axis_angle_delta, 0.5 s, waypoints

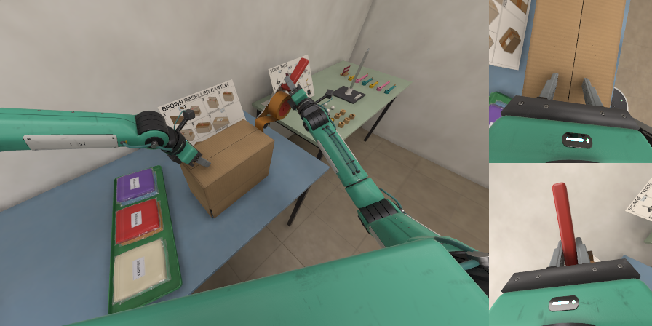R 810 -337 367, 93 21 30, 37 -61 -71, 22. L 568 45 244, 26 -43 -86, -86 -52 0, 50. Base. Head -11 49. Camera 131 -16 698, 65 -13 -75, -20 -98 0

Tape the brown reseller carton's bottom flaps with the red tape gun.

right position: -2.0 3.4 4.4; rotation: -0.85 -0.53 -0.01 13.5; gripper: 0.0
left position: 0.0 0.0 -0.7; rotation: 0.42 0.91 0.01 0.5; gripper: 4.8
base: 0.0 0.0 0.0
